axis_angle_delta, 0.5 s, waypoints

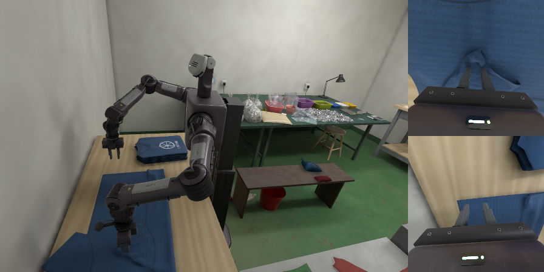R 550 -45 118, 0 0 -100, -99 -13 0, 31. L 374 465 22, 0 0 -100, 16 -99 0, 24. Base. Camera 185 1038 852, -13 -88 -46, -99 10 9

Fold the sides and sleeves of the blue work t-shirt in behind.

right position: 3.6 3.2 -4.8; rotation: -0.06 0.07 1.00 1.6
left position: 7.4 1.6 0.4; rotation: 0.23 -0.97 -0.02 3.2
base: 0.0 0.0 0.0
